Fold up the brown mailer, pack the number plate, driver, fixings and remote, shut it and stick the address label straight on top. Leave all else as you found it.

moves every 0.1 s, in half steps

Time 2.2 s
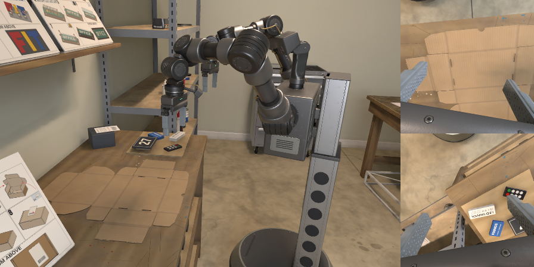C520 R514581633500600500459500409110e584506654 L479593515500600500459500409110e536520486

hold
R500496500 L500494500
R500484500e500484500 L500484500e500484500
R500468500e500466500 L502468501e499468498
R502454501e500454500 L502454501e500456500
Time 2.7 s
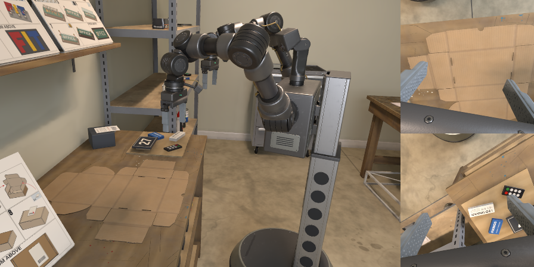C520 R514576633500600500459500409110e584503654 L479588515500600500459500409110e536517486

R502446501e502454499 L502444501e503450505
R502446501e502456499 L500446500e503452505
R500454500e501458498 L500454500e501456502
R500458500e501458498 L500460500e500458500
R500458500e500456500 L500458500e500458500
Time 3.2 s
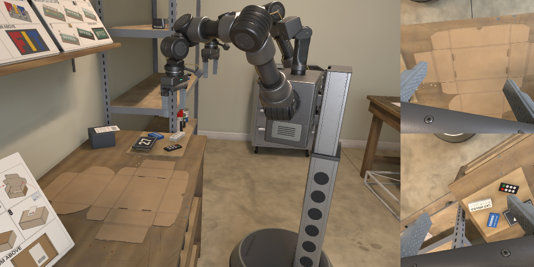C520 R514563633500600500459500409110e585491654 L479576515500600500459500409110e536505487

R500458500e500458500 L500458500e500458500
R500462500e499460502 L499460502e498460499
R499466502e498460501 L499464502e497462497
R499476502e496464505 L500476500e496468493
R500488500 L500490500
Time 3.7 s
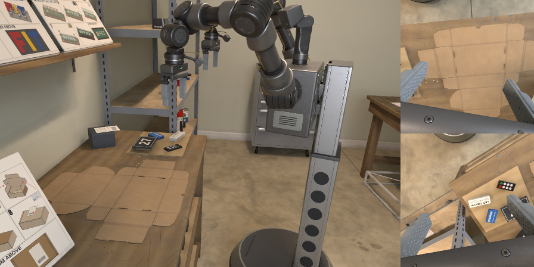C520 R514555633500600500459500409110e584480654 L479567515500600500459500409110e536494487

hold
hold
hold
hold
L502498501
L502500499
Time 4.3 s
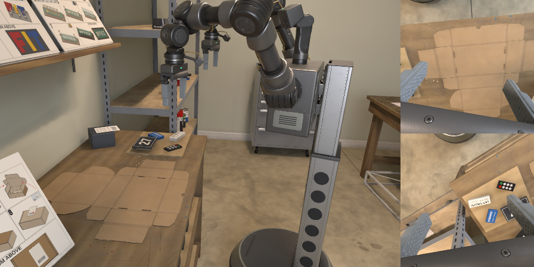C520 R514555633500600500459500409110e584480654 L479567515500600500459500409110e536494486

L507506498505502497500
L514512496510502495500
L521518494513504491500e509516471
L530524492518506489500e512520466
L537530497523508486500e515530457
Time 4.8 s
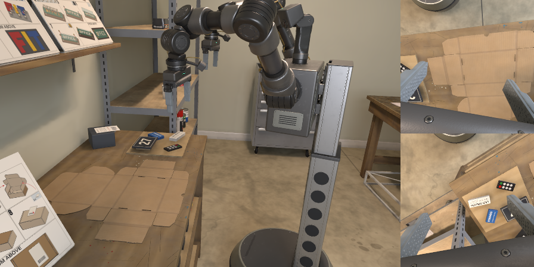C520 R514555633500600500459500409110e584480654 L485572514507599512456514411110e537498480

L542536500527510485500e514542448
L545540503532512485500e516550442
L550542509538514485500e517560438
L552544516542518486500e513574437
L548544521545522489500e508584440
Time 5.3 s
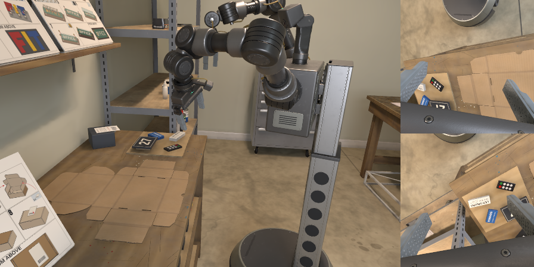C520 R514555633500600500459500409110e584480654 L497583516523588541449547428110e542512465

L540544527549524492500e504592445
L528546532551524499500
L514548538551526505500
L501550544548526513500e480614471
L488554553549526519500e470622482
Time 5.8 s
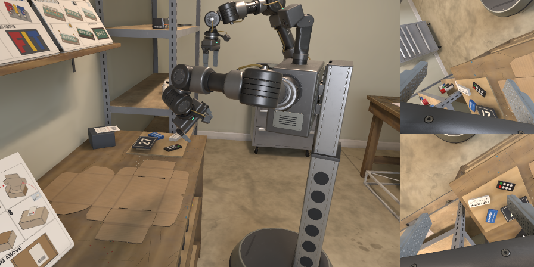C520 R514554633500600500459500409110e584480654 L502596526534564569434568470110e540540453

L476554566547526525500e457626497
L468552578543528530500
L467548593540530533500e432608531
L472544606538532535500e425592548
R501500502 L475534622536536538500e413576565
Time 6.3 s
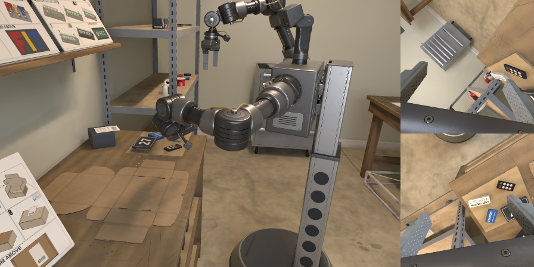C520 R514555633500600500459500409110e584480654 L494609550541544580414549517110e524570458

L482528635533540542500e405564584
L489518639529542542500e403544598
L496510641524544545500e406522609
L503504639523548549500e409500619
L510500631518548550500e419482622
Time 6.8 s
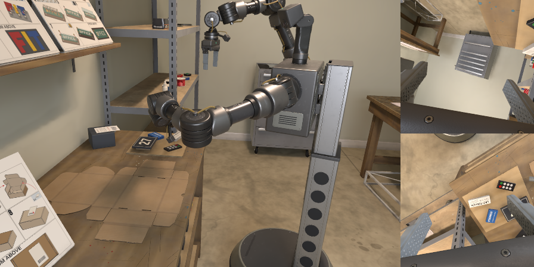C520 R514555633500600500459500409110e584479654 L492612587555545570420504560110e499580486

L514502624514548550500e426462626
L517506610509548553500e440440622
L513512594504550554500e454428624
L508518576500550554500e461422620
L499522558496548555500e477416610
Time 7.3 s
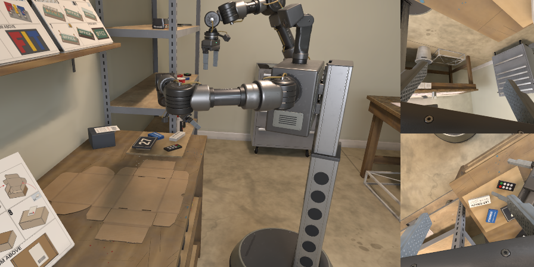C520 R514555633500600500459500409110e584479654 L495616612555569546463471588110e484565519

L488522538492546554500e490412600
L476518524488544553500e500412594
L467514513487540550500e510414585
L459508504486536546500e516420576
L455500497485534541500e521426567
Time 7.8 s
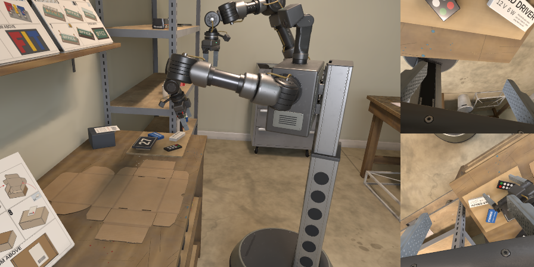C520 R514555633500600500459500409110e584480654 L487620617531593520511476596110e484543542

L452492494484530539500e524432558
L452488492485526535500e525442549
L455484490486522531500e523450541
L459482490488518526500e523456534
L467484490490514520500e519466527
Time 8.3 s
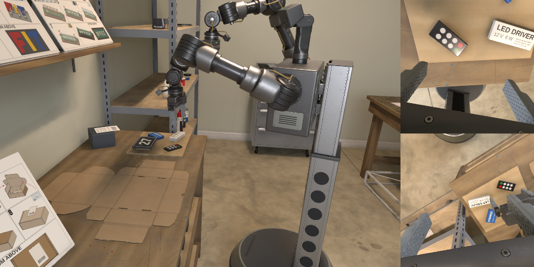C520 R514555633500600500459500409110e584479654 L476616614507600504536494593110e490528555

L475486492491512516500e515476519
L482490497495508511500e510484514
hold
L498498499
hold
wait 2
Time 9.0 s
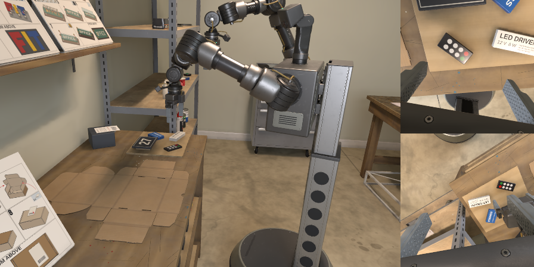C520 R514555633500600500459500409110e584480654 L472614614500600500541500591110e493524558

B500500501
B500500505
B500500512
B500500520
B500500526
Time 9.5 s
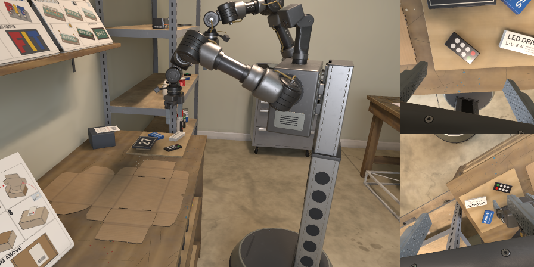C520 R512555629500600500463500407110e582480653 L472614608500600500537500593110e494524554

R499500496 B500500532
L501498498 B500500538
L501498498 B500500544
B500500550
L501500498 B500500556
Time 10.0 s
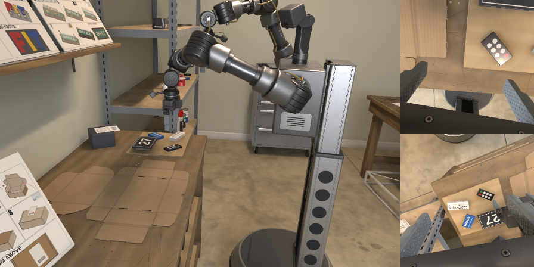C520 R507555611500600500478500402110e573480647 L471614584500600500522500598110e500524536

B500500561
L501500498 B500500565
L501500498 B500500569
B500500574
B500500577
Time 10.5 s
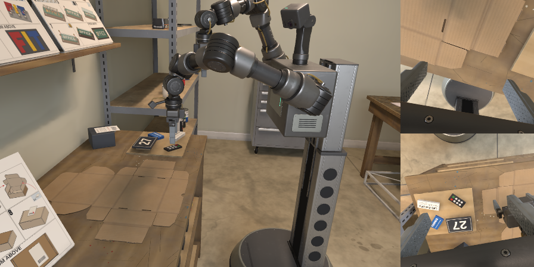C520 R505555585500600500500500400110e560480634 L476614550500600500499500600110e517524508

B500500579
B500500581
R502500499 B500500584
L502498499 B500500586
B500500587
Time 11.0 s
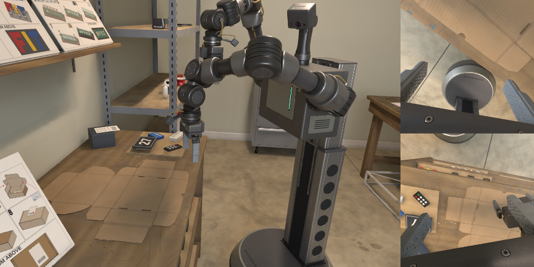C520 R513555547500600500534500406110e550480614 L497614505500600500466500594110e546524481

R500498500 B500500588
L500500500 B500500586
B500500586
R501500502 B500500585
B500500582
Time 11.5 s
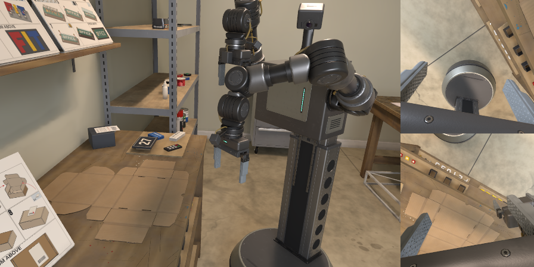C520 R531555516500600500561500421110e546480590 L529614471500600501438500579110e584524463

B500500581
B500500579
B500500575
B500500571
B500500566
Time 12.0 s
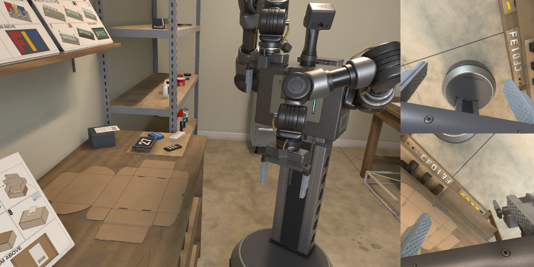C520 R555555495500600500581500441110e548480570 L566614450500600500419500559110e622524459

B500500561
B500500557
R498500501 L498500501 B500500552
B500500546
B500500540
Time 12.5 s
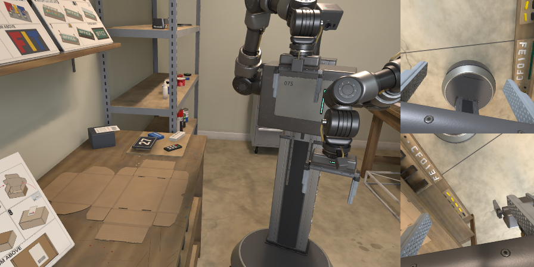C520 R575555484500600500591500458110e554480556 L594614443500600500409500542110e648524462

B500500533
L498498501 B500500527
R498498501 B500500521
B500500515
R498500501 L498500501 B500500508
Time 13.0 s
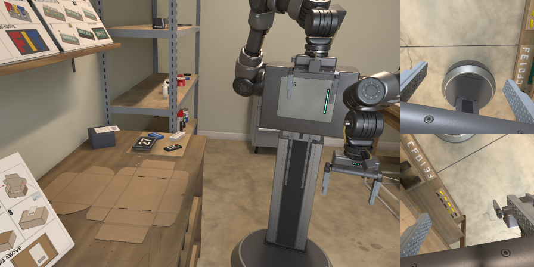C520 R583554481500600500594500466110e557480550 L606614441500600500406500534110e660524465

B502500502
R498500501 B510500499
B522500499
B533500500
B543500500
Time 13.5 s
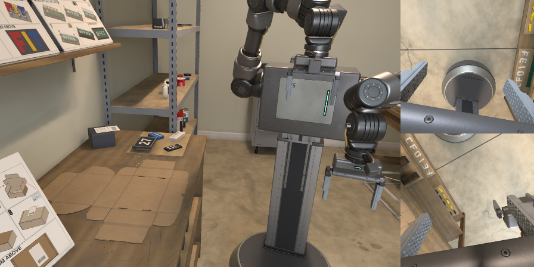C520 R581554474500600500594500466110e554479542 L603613434500600500406500534110e657524458

B551500500
B559500500
B563500500
B567500500
B567500500
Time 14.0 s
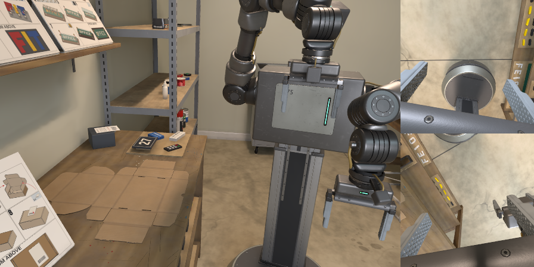C520 R570555444500600500594500466110e544480512 L593614404500600500406500534110e647524428

B568500500
B563500500
B558500500
B551500500
B543500500
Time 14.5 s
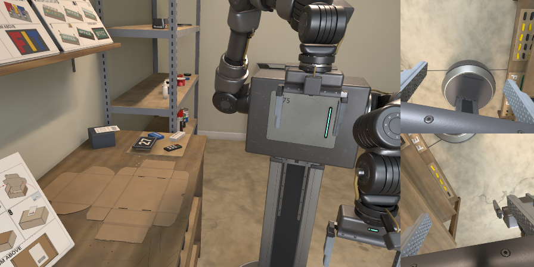C520 R558555410500600500594500466110e533480482 L581614371500600501406500534110e636524398

B533500500
B522500500
B510500500
B502500497
B499500491
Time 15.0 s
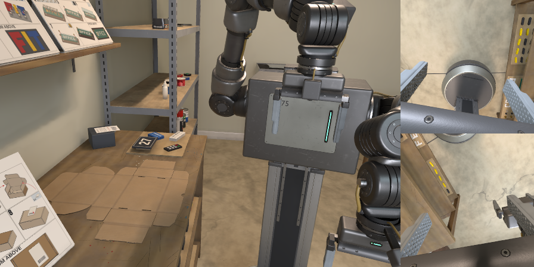C520 R555555403500600501594500466110e529480472 L578614363500600501406500534110e632524388

B500500482
B500500473
L495502496 B500500465
R496500501 B500500458
L497498503 B500500452
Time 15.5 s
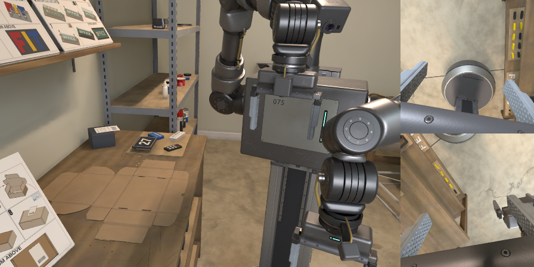C520 R542555409500600500589500454110e526480479 L560614366500600501411500545110e619524384

L499498504 B499500446
R499500502 B500500439
B500500434
B500500429
R498500501 L498500501 B500500425
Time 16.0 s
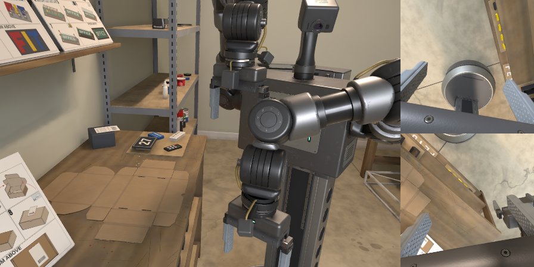C520 R522555421500600500577500437110e520479495 L530614377500600501422500563110e589524382

B500500420
B500500418
B500500416
B500500416
B500500416
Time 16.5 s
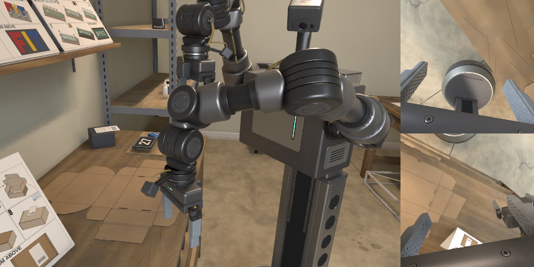C520 R495555450500600500552500415110e518479518 L488614405500600500448500585110e549524389

B500500416
B500500416
B500500420
B500500422
B500500425
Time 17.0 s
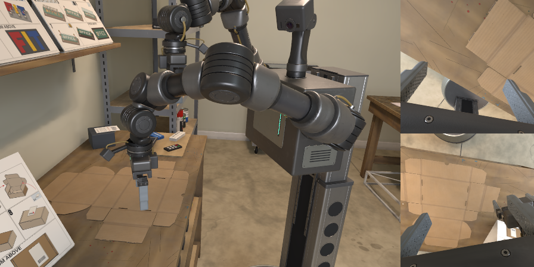C520 R482555478500600500527500404110e523479540 L463614437500600500473500596110e514524407

B500500430
B500500434
B500500440
B500500447
B500500453
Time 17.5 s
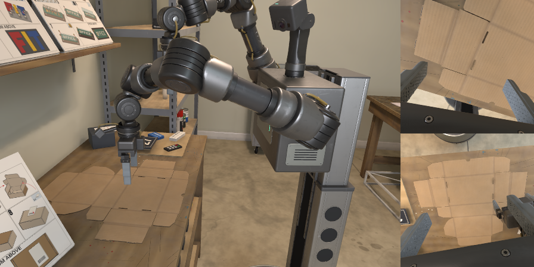C520 R477555505500600500504500400110e531479555 L449614469500600500496500600110e492524428

B500500461
R501500496 L501500496 B500500469
B500500476
B500500484
L501500496 B500500492
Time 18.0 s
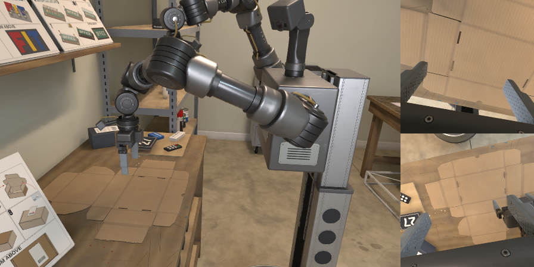C520 R477555517500600500493500400110e536479561 L445614485500600500507500600110e483524439

hold
L501498498
hold
hold
hold
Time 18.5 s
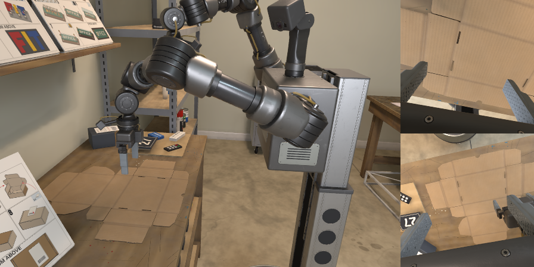C520 R477555517500600500492500400110e536480561 L445614485500600500507500600110e483524439

R509518505500534500460 L495530524501502504500
R518536510500568500460 L488560545500502506500
R521544513500584500460e467512540 L485574556500502506500
R520544517500586500460e461516545 L482574557500502508500
R521544515500584500460 L485572556501502509500
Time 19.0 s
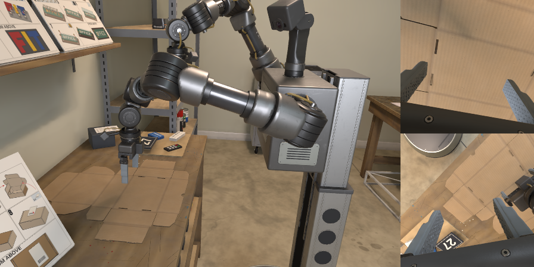C520 R482564520500600500435500424067e530482569 L442630497495600500509500600110e479534449

R522542511500582500460 L487568550501502509500
R524542510500584500460 L490556541500502506500
R522542511500584500460 L493540529
R521544513500584500469 L497522518
R521544513500584500500
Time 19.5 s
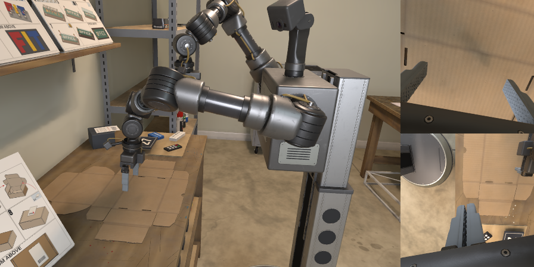C520 R488576523500600500400500490000e521487577 L440641505492600500510500599110e477544458

R520544510500584500500
R520544508500584500500e472524516
R519544506500584500500e473524513
R517546505500584500500e472528510
R513548504500586500500e469530507
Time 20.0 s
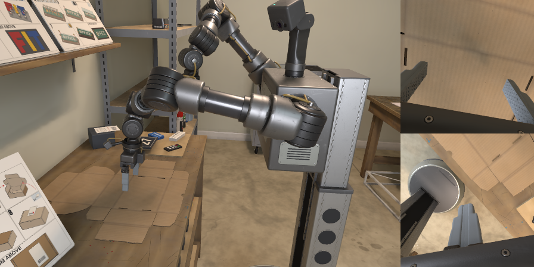C520 R492588525500600500422500563000e513494582 L440641505491600501510500599110e477544458

R512548502500584500500e468532503
R511548499500584500500e468532501
R511548497500584500500e470534497 L500500500
R507548496500584500500e471534493
R506548495500584500500e469536491
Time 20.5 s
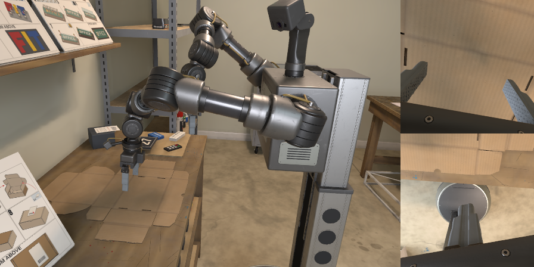C520 R495600525500600500480500598000e505503581 L440641505491600501510500599110e477544458

R502548492500584500500e470538489
R501548490500586500500e471540485
R500548487500584500500e474540484
R500548487500584500500e474542484
R498548487500584500500e474542482
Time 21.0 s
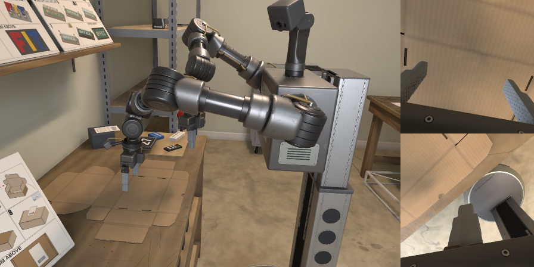C520 R495613522500600500555500584000e497514577 L440641505491600501510500599110e477544458

R498546487500584500500e476542482
R498546485500584500500e479544481
R496546484500584500500e479548481
R496546484499584502500e481546481
R499550483499580502500e482548478
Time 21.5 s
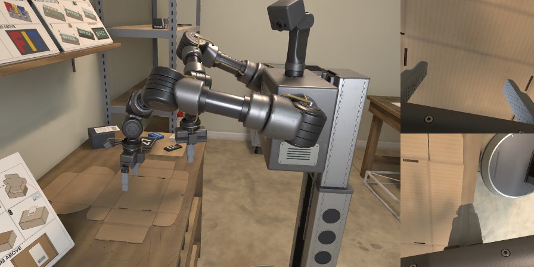C520 R494626518500600500599500515000e491526572 L440641505491600501510500599110e477544458

R501564475500562500500e480558469
R501576469500538500500e481566459
R501570469500518500500e487558460
R502556473e493544469
R500530485
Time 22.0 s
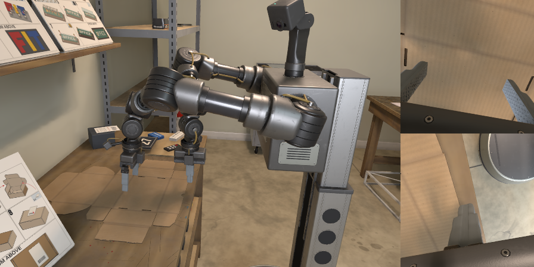C520 R494642511501600500599499489000e488541563 L440641505492600501510500599110e477544458

hold
hold
hold
hold
hold
R502506501 L502526499
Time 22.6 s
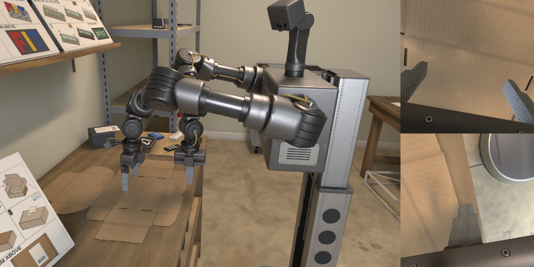C520 R494643510500600500599500489000e488542562 L440641505492600501510500599110e477544458

R502514501500498500500 L505550497500498500500
R499518502 L502548499
R498518501 L500530500
R500516500 L502520501
R502514501 L502516501
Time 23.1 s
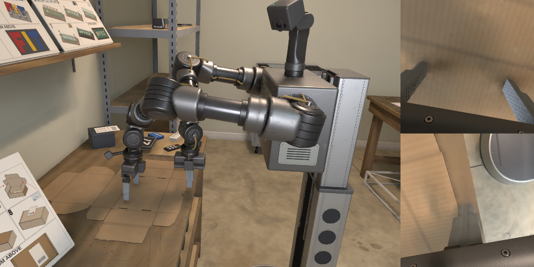C520 R494648511500600500600500490000e487545562 L440651505492600501509500600110e476551459

L500514500
R500504500 L501516498
hold
hold
hold
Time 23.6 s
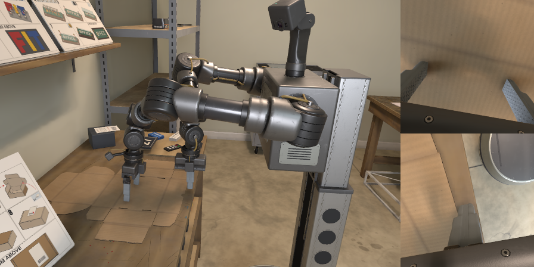C520 R495649511500600500600500490000e487546562 L440651505491600501509500600110e476552459

hold
hold
R496500501
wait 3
R498510499 L501524498
R496518499 L501530498
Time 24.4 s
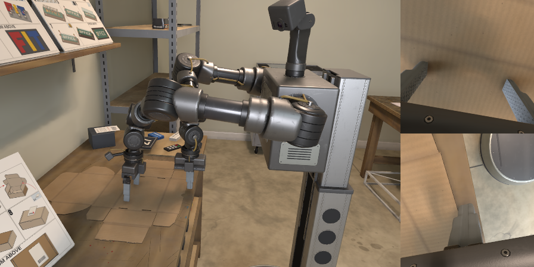C520 R494649511500600500600500490000e487547562 L440651505491600501509500600110e476552459

R494518498
R492514498
R492510500
hold
R491502501
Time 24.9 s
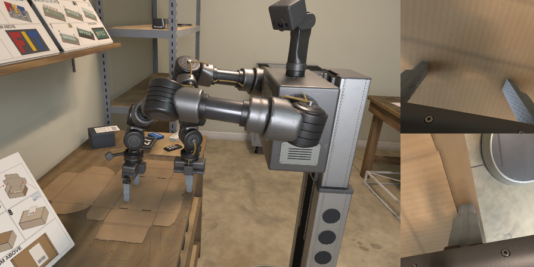C520 R494652511500600500600500490000e486549561 L440651505491600501509500600110e476552459

R487500500
R485500502
R487500502
R489498501
R489494501
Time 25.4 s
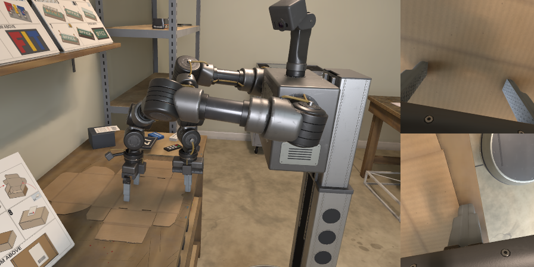C520 R493652511501600500600499490000e486549562 L440651505491600501509500600110e476552459

R487488502499500502500
R485482502500500506500
R483478501500500513500
R480478502501500517500
R479478502502500520500
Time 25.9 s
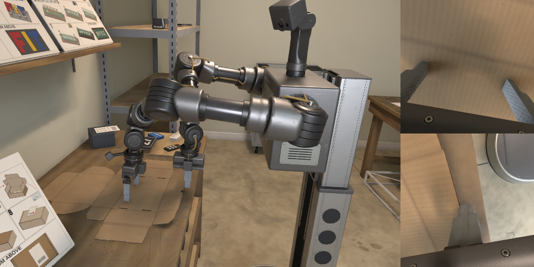C520 R492647511494600500599506491000e487545562 L440651505491600501509500600110e476552459

R474478503504502522500
R467478505503502526500e514464475
R463480505500500527500e512468481
R456480507497498524500
R449484509492498520500
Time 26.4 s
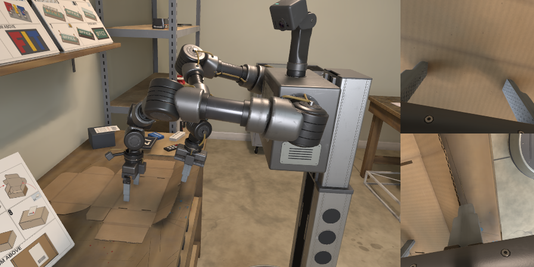C520 R488641511475597500596525491000e490537558 L440651505490600501509500600110e476552459

R442490512486498512500
R436496516484496505500
R434500517481496500500
R441496515480494498500
R441498515477494499500
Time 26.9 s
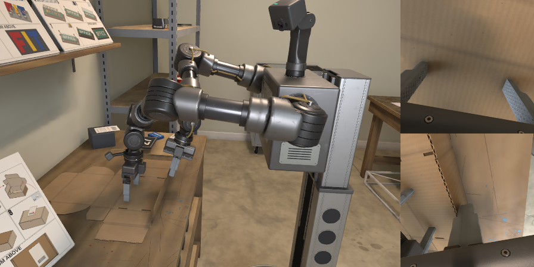C520 R475638514472595484596527491000e487538576 L440651505491600501509500600110e476552459

R438506517475494499500
R440520517477494501500e499540585
R442528518480496502500
R455534516489498503500 L502530501
R465536512
